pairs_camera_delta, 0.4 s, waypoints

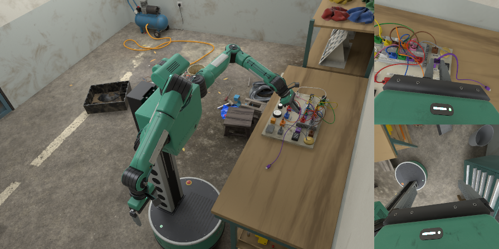R -158 340 1209, 12 72 68, -48 64 -60, 110. L 664 -90 1839, 66 71 24, -48 64 -60, 15. Base. Camera 1471, -12 -72 -68

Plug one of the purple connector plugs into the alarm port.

R: position x=+0 y=+0 z=+0 rotation rx=+0.0 ry=+0.0 rz=+0.0 | L: position x=+12 y=+62 z=+64 rotation rx=+0.1 ry=+0.0 rz=-0.1 grip=-8 | base forward=+0 left=+0 turn_left=+0.0
